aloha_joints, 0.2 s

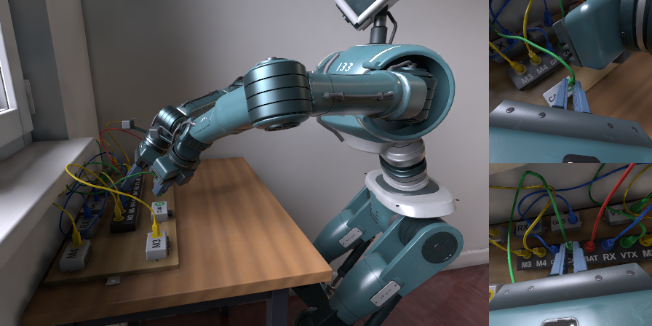R joints 83 1 -97 55 61 -50 48, 670 60 840, 59 22 -77, 33 -94 -1, 11. L joints 96 38 -114 100 60 -37 47, 569 96 839, 54 -35 -77, -56 -83 -1, 11. Torso joints 313. Base. Camera 342 861 1155, 2 -95 -30, -100 -2 0
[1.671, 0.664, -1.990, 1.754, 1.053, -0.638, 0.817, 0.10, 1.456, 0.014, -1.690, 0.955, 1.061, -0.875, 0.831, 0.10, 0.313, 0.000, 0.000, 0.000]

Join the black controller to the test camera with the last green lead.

[1.659, 0.667, -1.991, 1.754, 1.035, -0.635, 0.825, 0.00, 1.449, 0.013, -1.691, 0.950, 1.058, -0.869, 0.830, 0.00, 0.313, 0.000, 0.000, 0.000]
